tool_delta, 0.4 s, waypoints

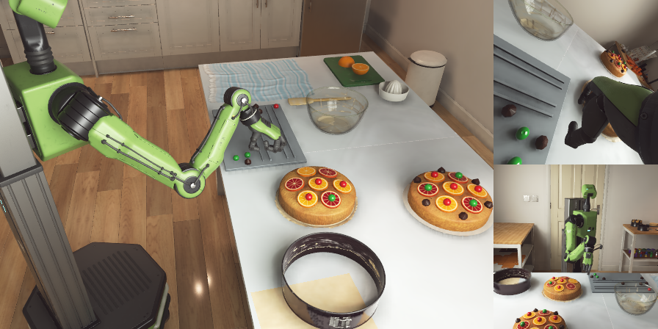R 62 838 1165, -7 100 -5, 100 7 0, 26, tips 16 18 107, 16 75 108, 6 44 74, -10 40 66. Base. Camera 907, 0 61 80, 100 0 0

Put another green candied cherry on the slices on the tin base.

R563443530510510489501t500500500i500500500m500500500r500500500 B500500500
